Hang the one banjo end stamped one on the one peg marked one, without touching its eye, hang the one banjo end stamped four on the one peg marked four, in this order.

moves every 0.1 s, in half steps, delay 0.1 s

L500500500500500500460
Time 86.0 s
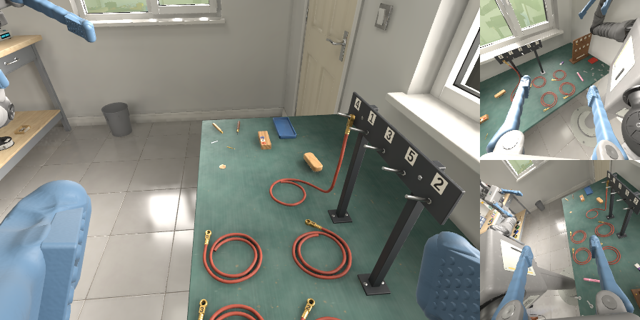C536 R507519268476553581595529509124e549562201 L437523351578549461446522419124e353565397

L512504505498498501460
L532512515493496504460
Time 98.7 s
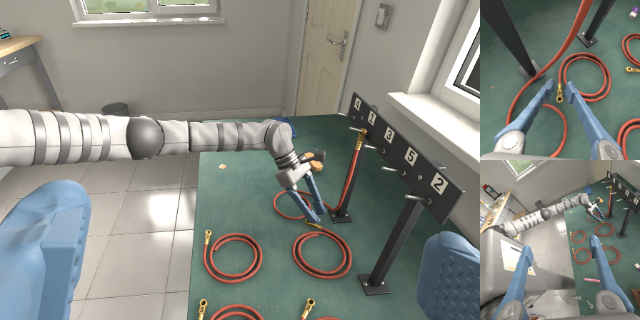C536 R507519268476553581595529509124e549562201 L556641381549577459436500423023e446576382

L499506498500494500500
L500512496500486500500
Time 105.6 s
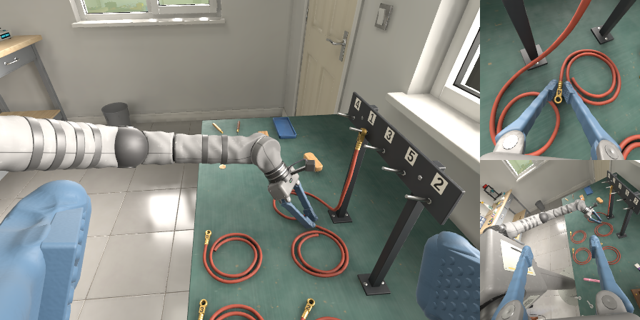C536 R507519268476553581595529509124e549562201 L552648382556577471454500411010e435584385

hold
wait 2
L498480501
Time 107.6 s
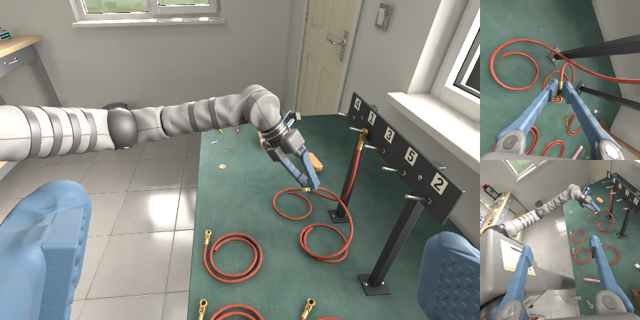C536 R507519268476553581595529509124e549562201 L549616387556581484563446444010e430576393

L502454513464422518500
L503452514463422516500e521490494
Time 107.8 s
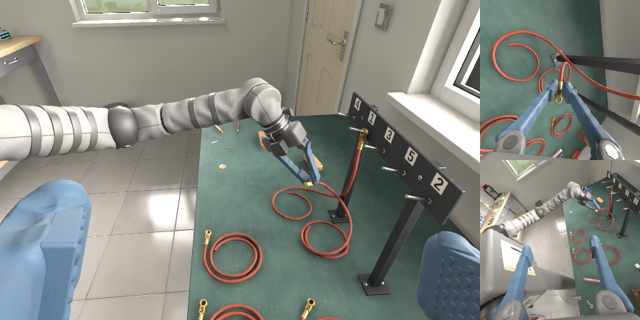C536 R507519268476553581595529509124e549562201 L549613388555582486573444460010e431575392

L503452514464422514500e521488494
L503450514463422512500e519476502
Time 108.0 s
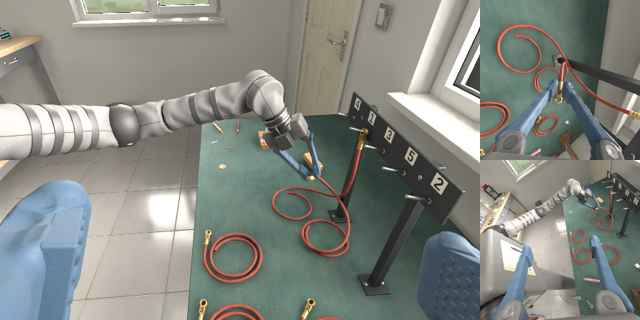C536 R507519268476553581595529509124e549562201 L549608389554584491583445488010e433574392

L501450515465422511500e514460511
L501450515464420509500e512450514
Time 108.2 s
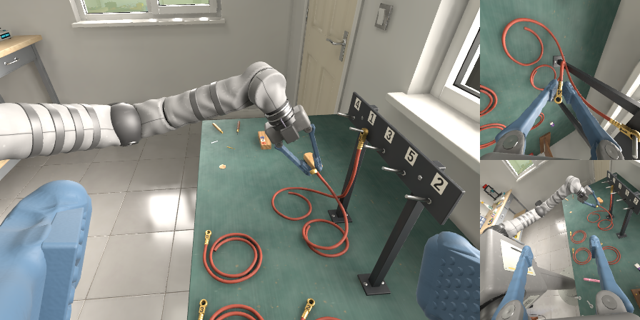C536 R507519268476553581595529509124e549562201 L550605390553584493584447506010e434573392

L499450516464420509500e509446518
L496450515463420507500e507452514
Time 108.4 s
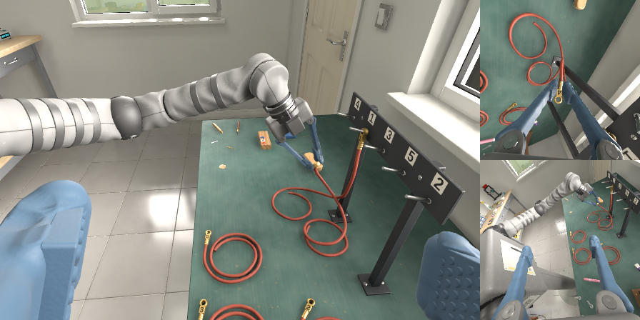C536 R507519268476553581595529509124e549562201 L550600392552585498580452536010e435567394

L494448514462420505500e505454513
L491450513463422503500e502462513
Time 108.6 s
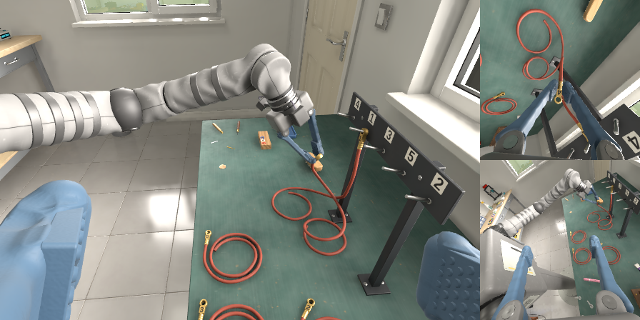C536 R507519268476553581595529509124e549562201 L549596393551586500570458558010e436563395

L488450513462422501500e496460515
L486452512462422499500e495470512
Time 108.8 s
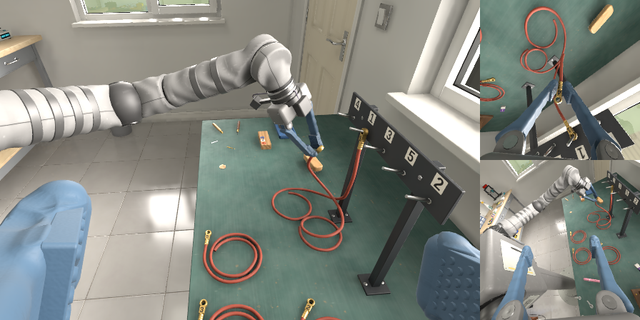C536 R507519268476553581595529509124e549562201 L548592394551586503556465576010e436560396

L484452513461422497500
L481452512460422496500
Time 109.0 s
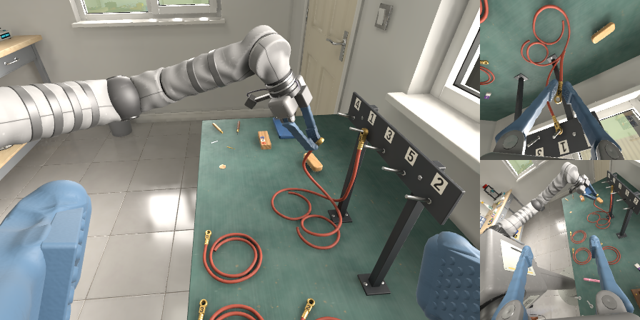C536 R507519268476553581595529509124e549562201 L547588395550586504537474589010e435558397

L486452512460426496500
L501450511464436496500
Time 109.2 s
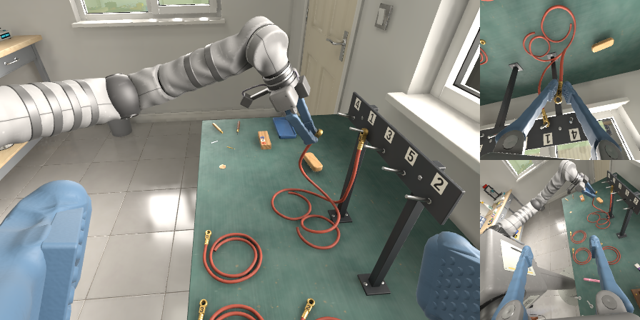C536 R507519268476553581595529509124e549562201 L546584396551586505516484597010e435558397

L523448511471450497500
L541452506483468497500
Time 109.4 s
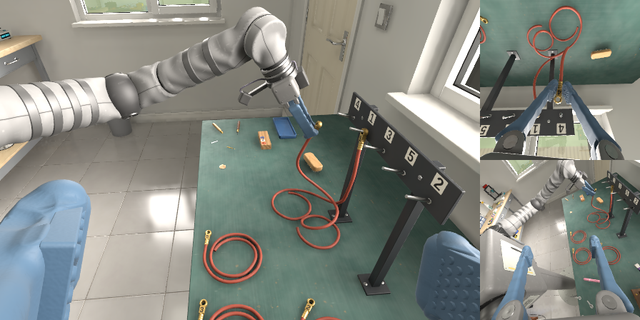C536 R507519268476553581595529509124e549562201 L546580397551586505500494600010e437557397

L546460506492482497500
L535474503
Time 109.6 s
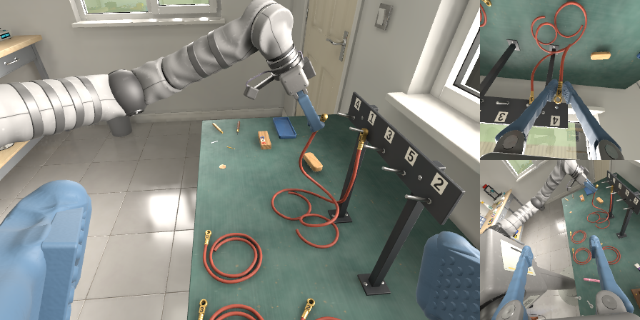C536 R507519268476553581595529509124e549562201 L549577397551586505494497600010e439555396

hold
L507496501
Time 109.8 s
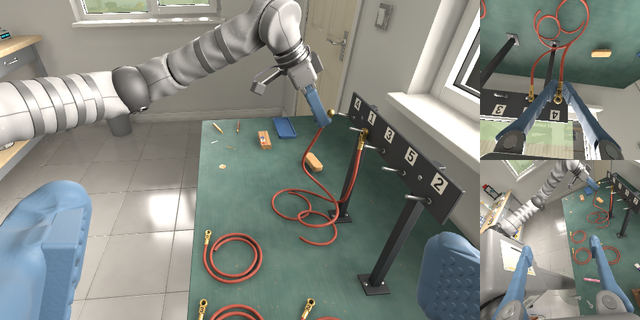C536 R507519268476553581595529509124e549562201 L552575398551586506492498600010e443553394

hold
hold
